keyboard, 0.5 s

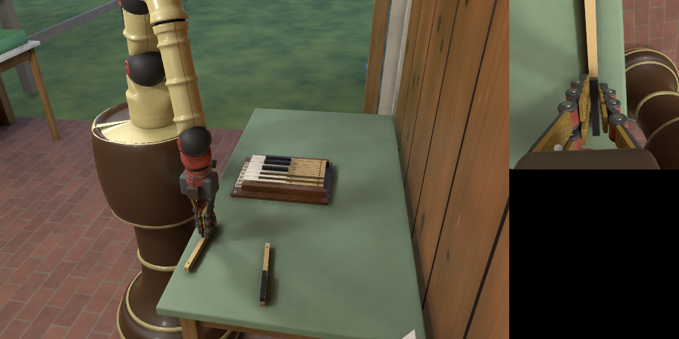R -165 777 971, 0 100 0, -96 0 28, 10. Base. Camera 1640, -2 52 85, 100 3 0

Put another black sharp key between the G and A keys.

> d18 r70 w21 q7 x10
